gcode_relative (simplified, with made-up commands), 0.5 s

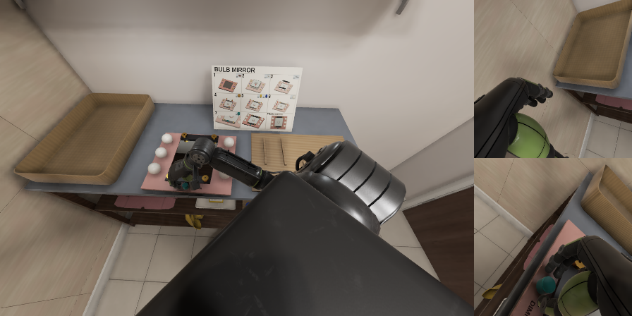R 415 -90 43, 0 0 -100, 67 75 0, 32, tips 15 23 124, 24 70 125, 6 70 125, -10 41 63, -22 39 58. L 442 274 450, 0 0 -100, -100 0 0, 96, tips 15 12 123, 21 -106 124, 4 -106 125, -13 -107 122, -28 -104 102. Base. Head -44 55. Camera 74 -49 620, 41 -40 -82, -69 -72 0

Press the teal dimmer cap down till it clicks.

T1 G91 G1 X13.9 Y13.6 Z12.8 A0.0 B0.0 C0.0 S31.2
T1 M100 (little) 0.0 0.2 1.3
